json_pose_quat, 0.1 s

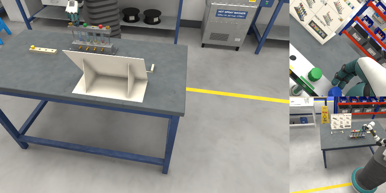R 522 -344 1048, 3 -3 -100, 87 -49 4, 26, tips 15 27 124, 23 67 125, 6 68 126, -10 42 56, -22 42 51. Base. Camera 1889 -591 1663, -61 35 -71, 49 87 1
{"arm": {"position": [0.522, -0.344, 1.048], "rotation": [0.021, 0.864, 0.504, 0.007], "gripper": 0.026, "thumb": [0.015, 0.027, 0.124], "index": [0.023, 0.067, 0.125], "middle": [0.006, 0.068, 0.126], "ring": [-0.010, 0.042, 0.056], "little": [-0.022, 0.042, 0.051]}, "base": [0.000, 0.000, 0.000]}

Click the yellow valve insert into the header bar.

{"arm": {"position": [0.522, -0.345, 1.053], "rotation": [0.020, 0.864, 0.504, 0.007], "gripper": 0.027, "thumb": [0.015, 0.026, 0.124], "index": [0.023, 0.068, 0.125], "ring": [-0.009, 0.039, 0.061], "little": [-0.021, 0.040, 0.057]}}
